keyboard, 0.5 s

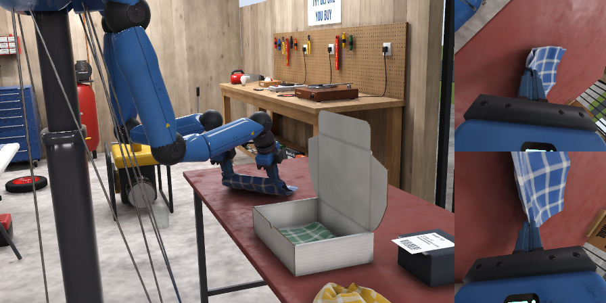R 136 450 1539, 21 91 37, 45 -42 79, 2. L -16 449 1628, 22 90 38, 45 -43 78, 3. Base. Camera 527, -1 22 97, 100 5 0

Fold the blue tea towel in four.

R> a31 f49 s54 i3 l2 z21 L> a31 f50 s53 i3 l2 z21
